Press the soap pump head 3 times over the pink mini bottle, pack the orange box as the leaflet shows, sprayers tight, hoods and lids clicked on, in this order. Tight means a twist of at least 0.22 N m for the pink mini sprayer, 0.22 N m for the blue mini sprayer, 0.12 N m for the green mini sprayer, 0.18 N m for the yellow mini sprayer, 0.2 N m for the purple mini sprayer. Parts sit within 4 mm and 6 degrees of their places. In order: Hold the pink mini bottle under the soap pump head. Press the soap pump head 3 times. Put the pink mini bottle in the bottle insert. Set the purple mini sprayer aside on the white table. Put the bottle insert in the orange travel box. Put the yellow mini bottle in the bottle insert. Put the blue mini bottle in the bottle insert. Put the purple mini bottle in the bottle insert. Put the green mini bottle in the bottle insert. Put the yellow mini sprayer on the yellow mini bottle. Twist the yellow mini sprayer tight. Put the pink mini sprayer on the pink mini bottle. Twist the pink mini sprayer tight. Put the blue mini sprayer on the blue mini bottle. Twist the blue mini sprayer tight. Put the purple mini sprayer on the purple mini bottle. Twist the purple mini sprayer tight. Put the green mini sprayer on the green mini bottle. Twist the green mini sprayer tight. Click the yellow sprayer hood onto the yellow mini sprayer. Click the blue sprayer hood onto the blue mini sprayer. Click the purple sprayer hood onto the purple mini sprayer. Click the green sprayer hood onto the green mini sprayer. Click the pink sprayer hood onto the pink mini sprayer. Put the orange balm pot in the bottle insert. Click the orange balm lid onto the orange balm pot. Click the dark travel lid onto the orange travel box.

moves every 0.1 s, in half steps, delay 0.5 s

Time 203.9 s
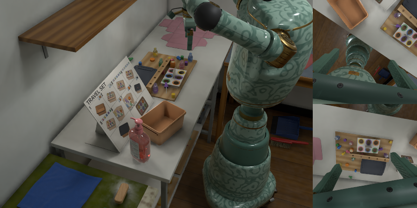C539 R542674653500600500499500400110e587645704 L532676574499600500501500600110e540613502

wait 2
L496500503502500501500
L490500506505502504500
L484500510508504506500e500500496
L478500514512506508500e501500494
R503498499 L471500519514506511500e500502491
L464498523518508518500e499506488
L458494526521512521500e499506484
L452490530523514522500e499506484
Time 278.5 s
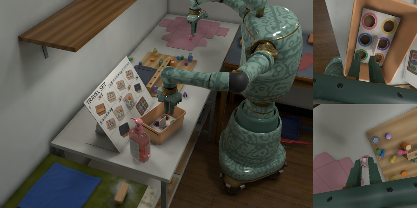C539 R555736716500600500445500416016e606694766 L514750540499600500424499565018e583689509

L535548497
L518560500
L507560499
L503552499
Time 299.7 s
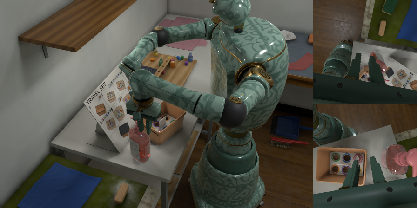C539 R489728517538590480457498410025e499679593 L485700456500600500409500541018e552656428

hold
hold
hold
R501500512
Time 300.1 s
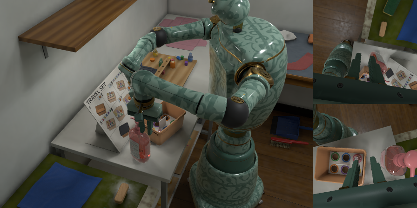C539 R489727516538591481458498409025e498679593 L486700455500600500408500540018e553656428

R502502528501500503500
R502506550
R503510571501500503500
R503512590503498504500
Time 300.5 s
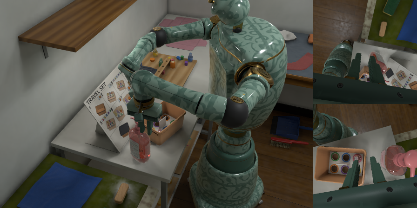C539 R489727516538591481458498409025e498679593 L486700455500600500408500540018e552656428

R501514603504498506500
R502514606504500506500
R504516606505500504500
R504516606505498504500
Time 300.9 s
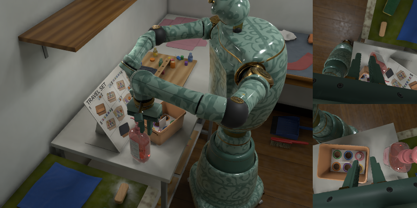C539 R489728522536591481458498409025e496679600 L486700455500600500408500540018e552656428

R503516608503498504503
R503514608503500504500
R504514606505500504500
R504516606505498504500e542510587
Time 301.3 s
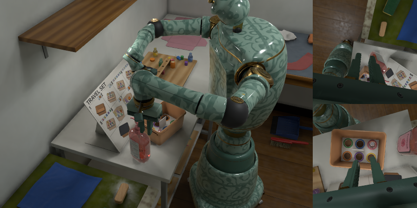C539 R490732546532593483458497409025e496680627 L486700455500600500408500540018e552656428

R504516606505498504500e547512583
R503516608504500506500
R501516607504500506500
R502514606505498504500
